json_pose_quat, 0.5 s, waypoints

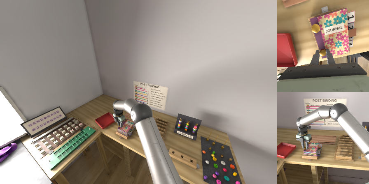R 650 227 81, 0 0 -100, -71 -71 0, 23. Base. Camera 23 139 735, 88 -11 -46, -12 -99 0
{"arm": {"position": [0.650, 0.227, 0.081], "rotation": [0.000, 0.924, -0.383, -0.001], "gripper": 0.023}, "base": [0.000, 0.000, 0.000]}

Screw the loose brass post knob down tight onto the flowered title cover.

{"arm": {"rotation": [-0.001, 0.586, -0.811, -0.001], "gripper": 0.019}}
